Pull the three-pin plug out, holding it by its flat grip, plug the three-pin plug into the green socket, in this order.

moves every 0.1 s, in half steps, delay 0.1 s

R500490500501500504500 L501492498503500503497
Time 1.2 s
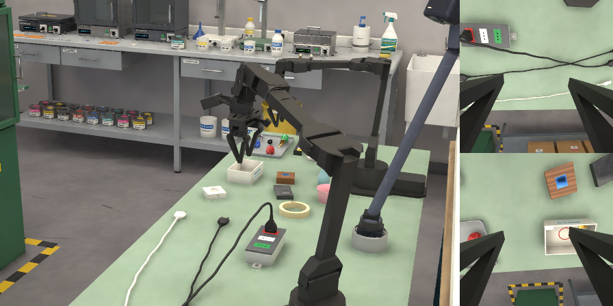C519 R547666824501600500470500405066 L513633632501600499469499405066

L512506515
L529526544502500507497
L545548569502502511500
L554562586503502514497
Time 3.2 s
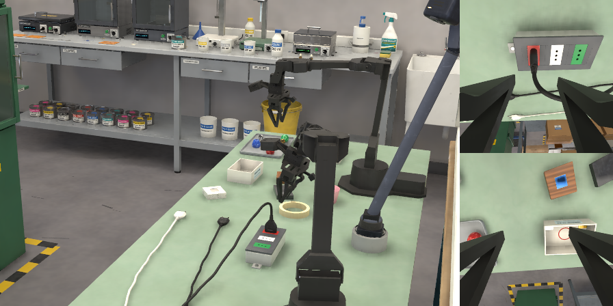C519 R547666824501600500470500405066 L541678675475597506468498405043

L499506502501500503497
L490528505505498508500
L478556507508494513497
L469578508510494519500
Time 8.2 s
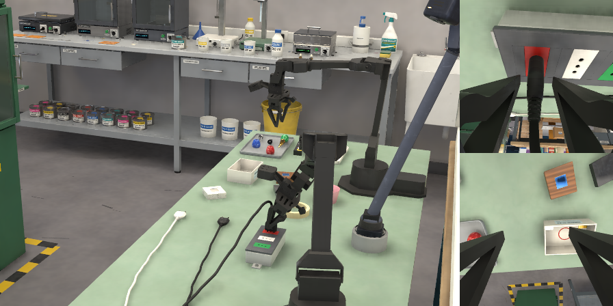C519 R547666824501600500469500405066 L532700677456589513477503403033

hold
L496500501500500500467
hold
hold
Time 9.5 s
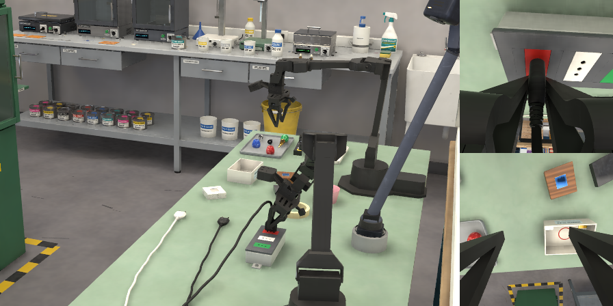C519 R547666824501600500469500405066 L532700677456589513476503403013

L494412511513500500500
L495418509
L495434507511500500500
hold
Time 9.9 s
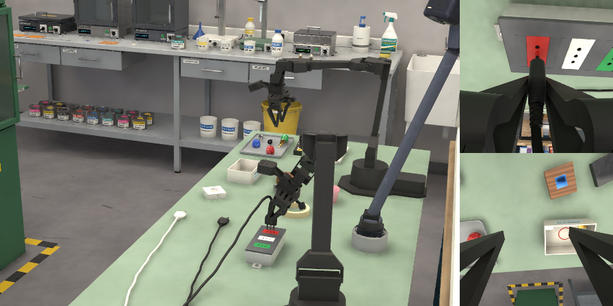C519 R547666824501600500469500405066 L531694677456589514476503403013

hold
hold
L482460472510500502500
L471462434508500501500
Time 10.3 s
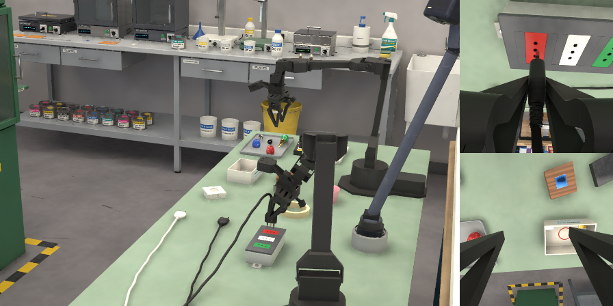C519 R547666824501600500469500405066 L531694677456589514476503403013

L461466401
L460470392506500502500
L466474405
L473482427
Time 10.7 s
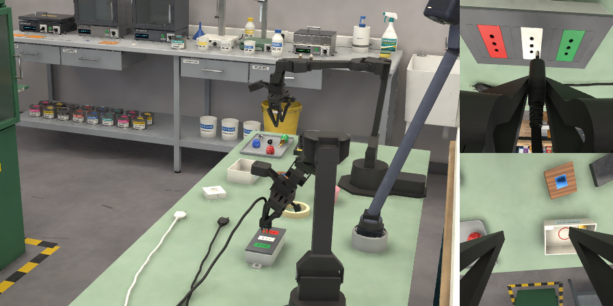C519 R547666824501600500469500405066 L526692662456589513476502403013

L482496455504500501500
L491510478502500501500
L495510490500500500500
L497506497
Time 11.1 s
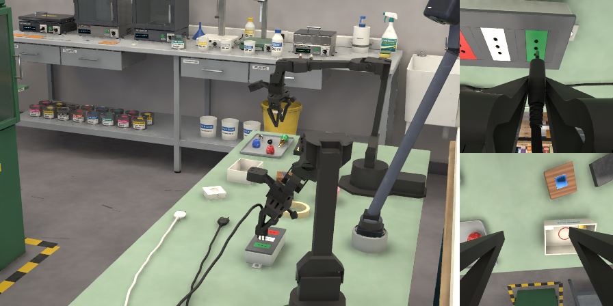C519 R547666824501600500469500405066 L525694656456589512476502403013

L496504499
hold
hold
L502508501
L505514504
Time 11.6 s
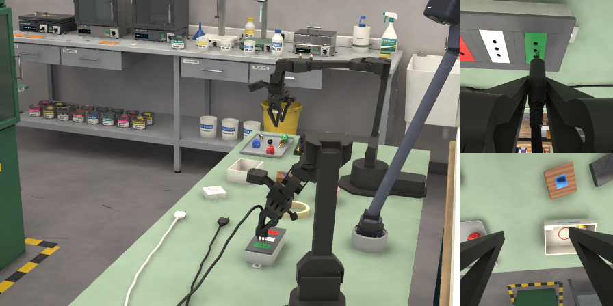C519 R547666824501600500469500405066 L525695656456589513476502403013

L507516505
L508516503499502502500
L504514501
L503516499
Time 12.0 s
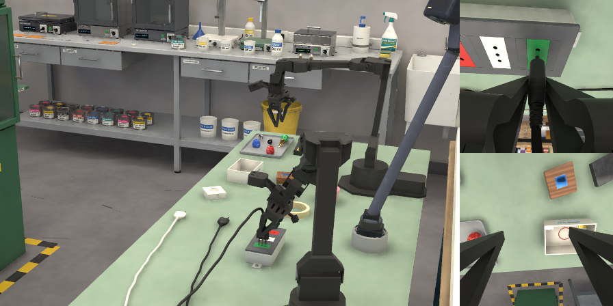C519 R547666824501600500469500405066 L525697656456589512477502403013

L501522496
L502532494498500499500
L506544489492500497500
L509554482489498496500
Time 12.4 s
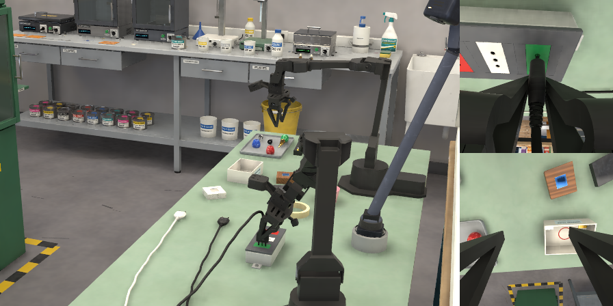C519 R547666824501600500469500405066 L525700656455589513476502403013

L511556476487498495500
L512556472485498495500
L513556471
hold
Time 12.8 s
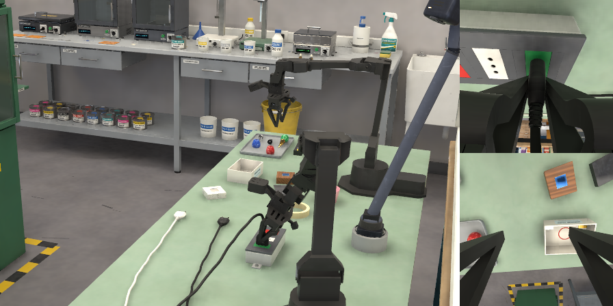C519 R547666824501600500469500405066 L525702656455589513477502403013

hold
L512544472
L511530481489498496500
L508512490495498496500
L506490502503500499500
L505470510509500499500
L503466514
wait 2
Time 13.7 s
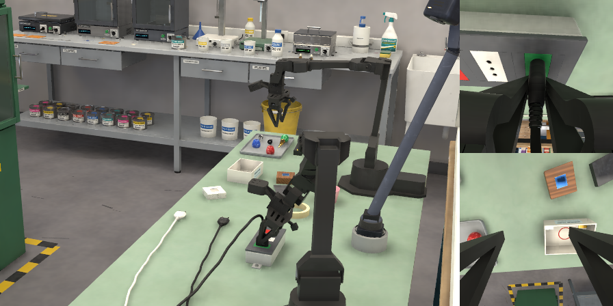C519 R547666824501600500469500405066 L525702656456589512477502403013

L503466514510502502500
L503468514510502502517
L502474511508502503500
L502482507506500502500
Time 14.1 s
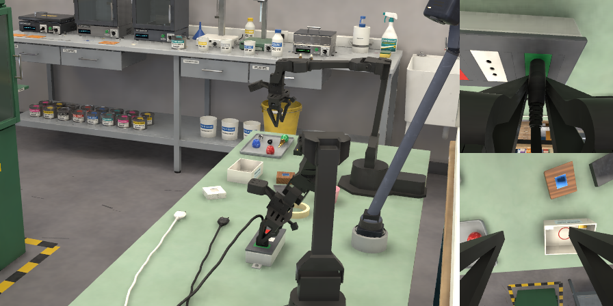C519 R547666824501600500469500405066 L525701656456589513477503403022

L500486506
L500484506504500499513
L504470508505500498500
L509450510506500494500
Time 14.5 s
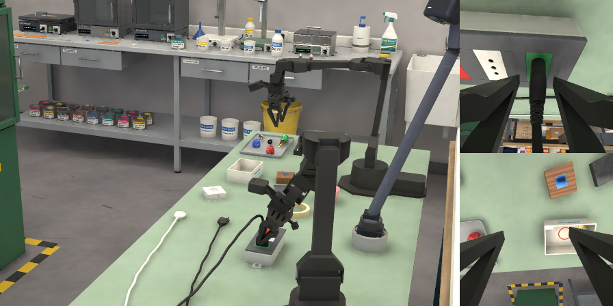C519 R547666824501600500469500405066 L525701656456589513477502403043

L518420509507500488500
L529388508507500481500
L541364504505500474500
L549350499505500470500
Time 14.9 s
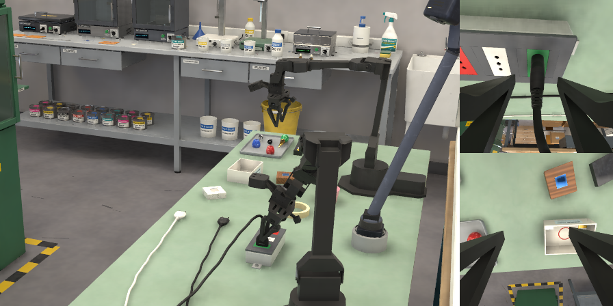C519 R547666824501600500469500405066 L529694656462592510477501403043

L550352497505500470500
L544364495503500474500
L529398496505500481500
L515430499
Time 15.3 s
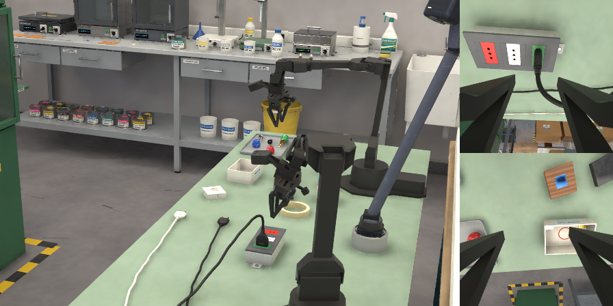C519 R547666824501600500469500405066 L536676655477597508477502403043

hold
hold
hold
hold
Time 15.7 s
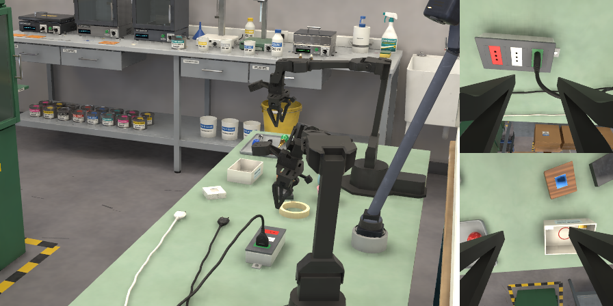C519 R547666824501600500469500405066 L538673654480598507477502403043

hold
hold
hold
hold
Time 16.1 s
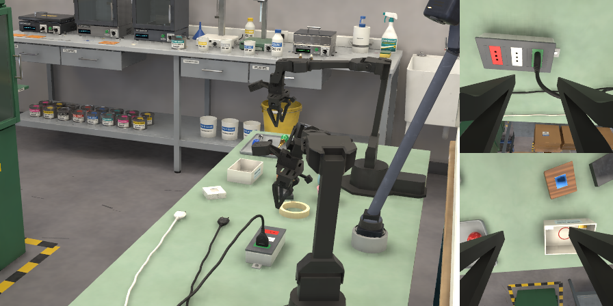C519 R547666824501600500469500405066 L538673654480598507477502403043

hold
hold
hold
hold
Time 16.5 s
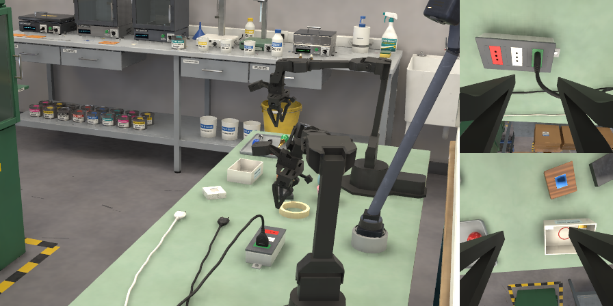C519 R547666824501600500469500405066 L538673654480598507477502403043

done
